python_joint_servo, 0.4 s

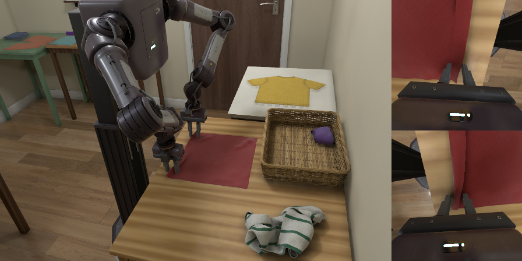R joints 58 42 -125 120 -38 -44 60, 184 -124 20, 0 10 -100, 100 1 0, 30. L joints 61 42 -126 119 -38 -42 61, 197 127 20, 0 -10 -99, -100 -1 0, 26. Torso joints 824. Base. Camera 620 -1000 820, -29 79 -54, 95 30 -8
right.servo_j([1.011, 0.740, -2.182, 2.090, -0.664, -0.775, 1.044])
right.gripper.move(0.030)
left.servo_j([1.061, 0.737, -2.206, 2.079, -0.657, -0.729, 1.063])
left.gripper.move(0.026)
torso.move(0.824)
base.move(0.000, 0.000, 0.000)

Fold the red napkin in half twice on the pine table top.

right.servo_j([0.988, 0.753, -2.207, 2.140, -0.639, -0.838, 1.043])
left.servo_j([0.979, 0.782, -2.182, 2.138, -0.638, -0.824, 1.021])
